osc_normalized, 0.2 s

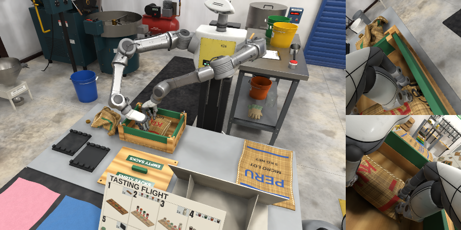R 640 -283 54, 0 17 -99, -2 99 17, 0, tips 17 43 134, 25 59 136, 6 57 138, -11 51 131. L 510 -290 54, 0 18 -98, -2 98 18, 3, tips 16 -36 135, 26 -54 136, 6 -56 137, -11 -53 132. Base. Camera 1535 186 918, -76 -25 -60, -33 94 2

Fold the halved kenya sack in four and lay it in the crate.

[0.005, -0.084, -0.033, 0.000, 0.000, 0.000, 1.00, 0.000, 0.000, 0.000, 0.000, 0.000, 0.000, 0.000, 0.000, 0.000, 0.000, 0.000, 0.000, -0.003, -0.086, -0.033, 0.000, 0.000, 0.000, 1.00, 0.000, 0.000, 0.000, 0.000, 0.000, 0.000, 0.000, 0.000, 0.000, 0.000, 0.000, 0.000, 0.000, 0.000, 0.000]
